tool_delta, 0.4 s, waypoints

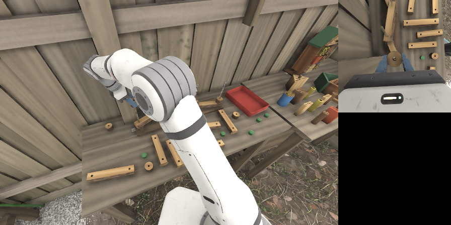R -172 477 500, 39 91 16, 37 0 -93, 38. Base. Head 16 48. Camera 713, 0 74 67, 100 0 0

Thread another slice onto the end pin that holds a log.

R478500547500500500488 B500500500 E499500
